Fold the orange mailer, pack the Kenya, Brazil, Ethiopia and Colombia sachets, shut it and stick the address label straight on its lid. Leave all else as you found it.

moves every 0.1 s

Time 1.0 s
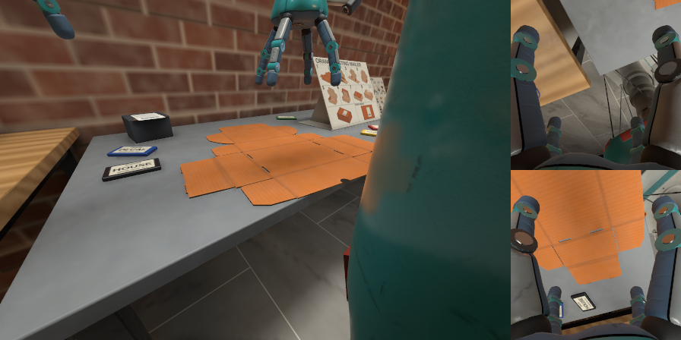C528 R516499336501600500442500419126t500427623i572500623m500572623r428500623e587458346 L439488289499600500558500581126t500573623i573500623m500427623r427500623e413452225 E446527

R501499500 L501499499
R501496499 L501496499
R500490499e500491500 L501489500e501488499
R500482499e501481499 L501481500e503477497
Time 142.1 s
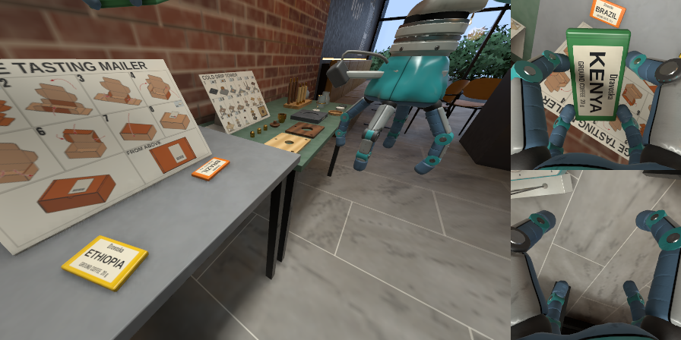C533 R548530311500600499577500564101t500443623i557500623m500557623r443500623e615489280 L452481337506595530563520425073t500545623i541500623m500458623r458500623e392453288 E500533

R500498498 L500498498i493499499m498510499r509499499 B497516582
Li493499499m498510498r509499499 B498518586
L498500501i493499499m498510498r509499499 B498521583
Li493499499m498510498r509499499 B498523580
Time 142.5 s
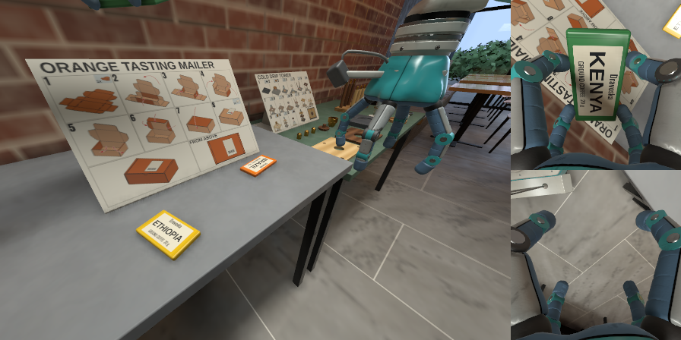C533 R548530311500600499577500564101t500443623i557500623m500557623r443500623e615489279 L451481337506595530563520425073t500545623i541500623m500458623r458500623e392453289 E500533

Li493499499m498510499r509499499 B498526573
Li493499499m498510499r509499499 B498529567
Li493499499m498510499r509499499 B498531565
Li493499499m498510499r509499499 B498534556
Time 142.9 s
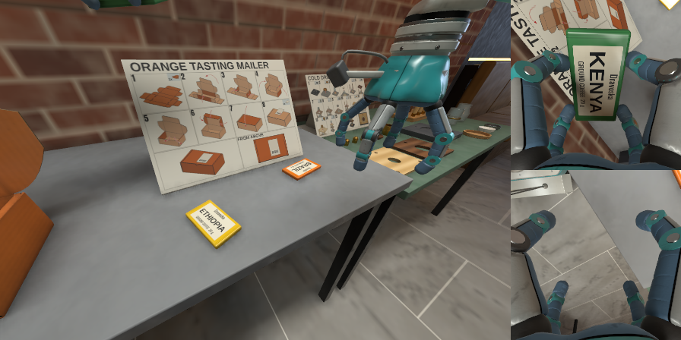C533 R548530311500600499577500564101t500443623i557500623m500557623r443500623e614489281 L451481336506595530563520425073t500545623i541500623m500458623r458500623e391453287 E500533

Li493499500m498510499r509499499 B498537545
L501498500i493499500m498510499r509499499 B497539539
Li493499499m498510498r509499499 B497541532
Li493499499m498511498r509499499 B497542531
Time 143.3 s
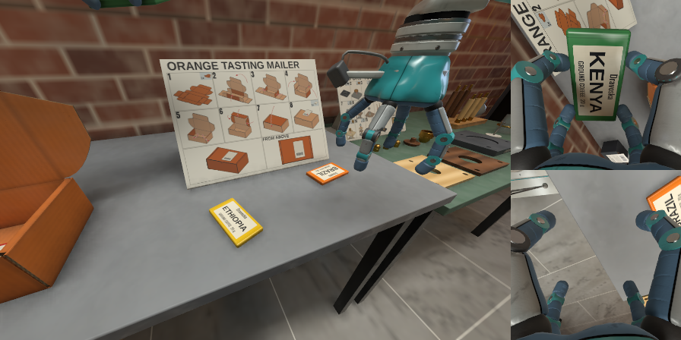C533 R548530311500600499577501564101t500443623i557500623m500557623r443500623e614489281 L451480337506595530563520425073t500545623i540500623m500458623r458500623e391453287 E500533

L500498498i493499499m498511499r509499499 B497543520
L501500501i493499499m498510499r509499499 B497545505
R502499499 Li493499499m498510499r509499499
Li493499499m498510498r509499499
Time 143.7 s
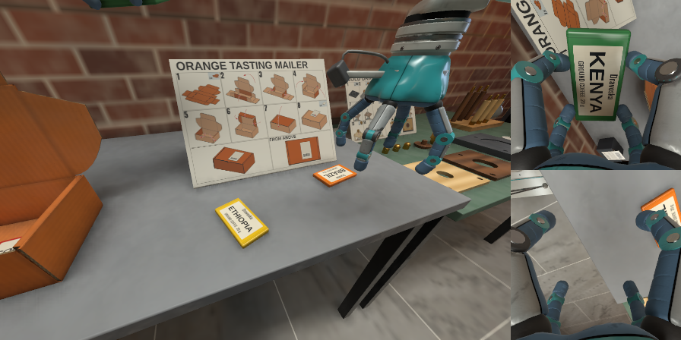C533 R548530311500600499577500564101t500443623i557500623m500557623r443500623e613489283 L452480337506595530563520425073t500545623i540500623m500458623r458500623e390453285 E500533

Li493499499m498510498r509499499
Li493499499m498510498r509499499
Li493499499m498510499r509499499
Li493499499m498510499r509499499
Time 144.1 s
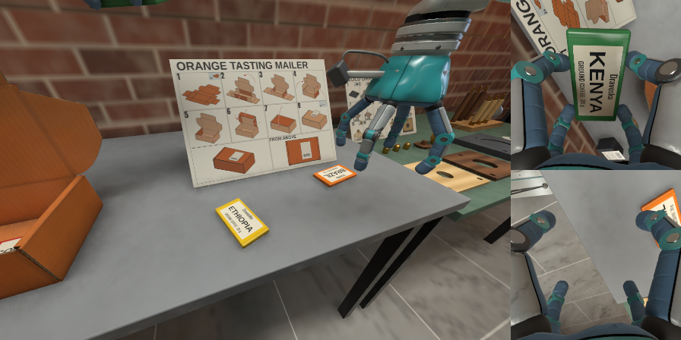C533 R548530311500600499577500564101t500443623i557500623m500557623r443500623e613489283 L452481337506595530563520425073t500545623i540500623m500458623r458500623e390453285 E500533

Li493499499m498510499r509499499
Li493499499m498510499r509499499
Li493499499m498510498r509499499
Li493499499m498511498r509499499 B500500500
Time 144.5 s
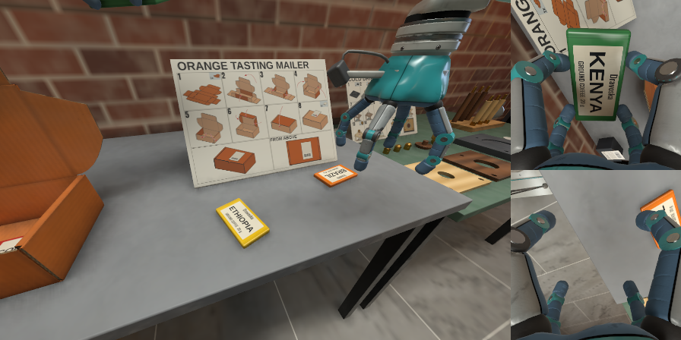C533 R548530311500600499577500564101t500443623i557500623m500557623r443500623e613489283 L452481337506595530563520425073t500545623i540500623m500458623r458500623e390453285 E500533

Li493499499m498511498r509499499
Li493499499m498510499r509499499
R498498500 L498499498i493499499m498510499r509499499
Li493499499m498510499r509499499
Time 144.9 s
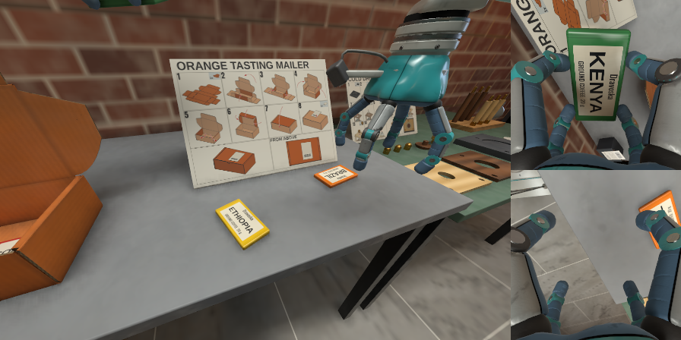C533 R548530311500600499577500564101t500443623i557500623m500557623r443500623e613489283 L451481337506595530563520425073t500545623i540500623m500458623r458500623e390453285 E500533

R501499498 Li493499499m498511498r509499499
R502500500 L498499486498497500500i493499499m498511498r509499499
L490499463495493500500i493499499m498510498r509499499
L484499446493490500500i493499499m498510498r509499499
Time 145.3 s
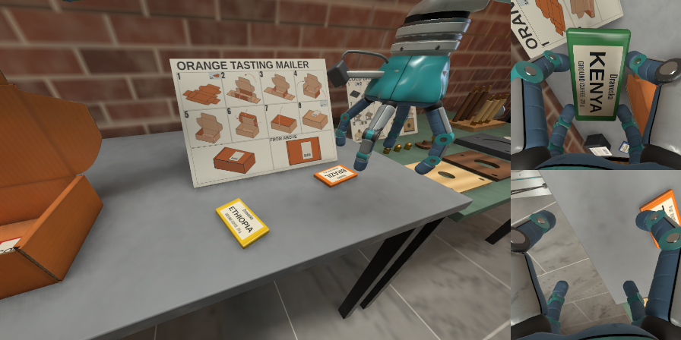C533 R548530311500600499577501564101t500443623i557500623m500557623r443500623e613489283 L449481329504596527566518427073t500545623i540500623m500458623r458500623e386452282 E500533

L482501442493489500500i493499499m498510498r509499499
L479508447492489500500i494499499m498510499r509499499
L475518454492490500500i494499499m498510499r509499499
L470528461493490500500i494499499m498510499r509499499
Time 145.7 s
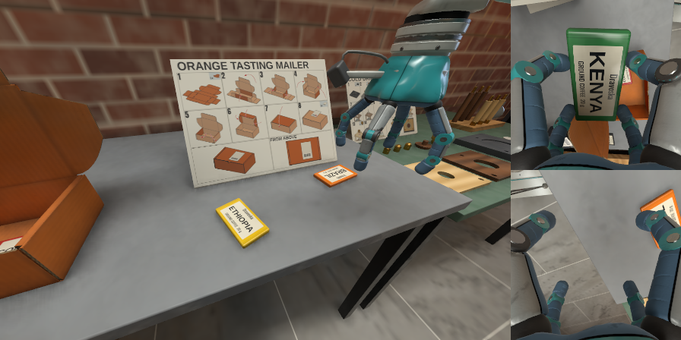C533 R548530311500600499577501564101t500443623i557500623m500557623r443500623e613489283 L439487304501599517578510439073t500545623i540500623m500458623r458500623e375453273 E500533

L468536470494491499500i493499499m498511498r509499499
L468542479494492499500i493499499m498511498r509499499
L469544486495493500500i493499499m498511498r509499499e477510467
L469545489495494500500i494499499m498510498r509499499e481507468
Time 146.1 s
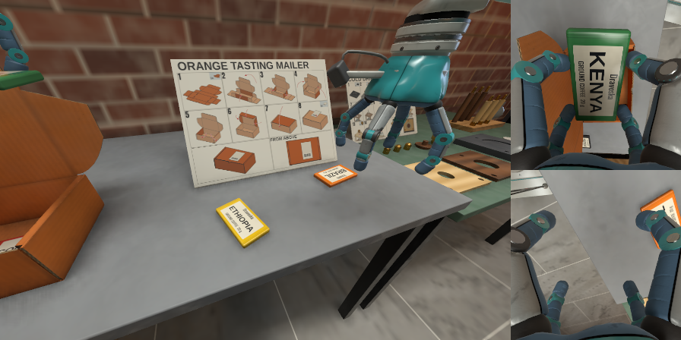C533 R548530311500600499577501564101t500443623i557500623m500557623r443500623e613489283 L425506295500600509585504448073t500545623i540500623m500458623r458500623e363458258 E500533

L468546489495494500500i494499499m498510499r509499499
L468546489496494500500i494499499m498510499r509499499
L468546490496494500500i494499500m497510499r509499499
L473546492497495500500i494499499m497511498r509499499
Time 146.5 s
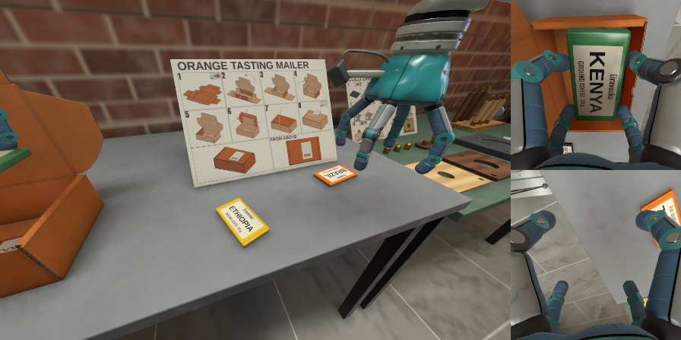C533 R548530311500600499577500564101t500443623i557500623m500557623r443500623e613489283 L411527291500600502590501456073t500545623i541500623m500458623r458500623e357461245 E500533

L479546496498496500500i493499499m497511498r509499499
L486546500i493499499m497511498r509499499
R500499499 L493546504500499500500i494499499m497510498r509499499
L498542505i494499499m497510498r510499499
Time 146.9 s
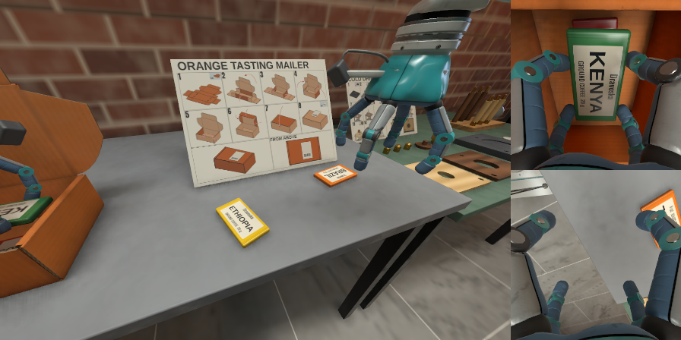C533 R548530311500600500577500564101t500443623i557500623m500557623r443500623e613489283 L405548291500600500591500458073t500545623i540500623m500458623r458500623e356469244 E500533

L499536504i494499500m497510499r510499499
L499528503500500500500i494499500m497510499r509499499
L500521501i493499499m497510499r509499499
L500512500i493499499m497511499r509499499
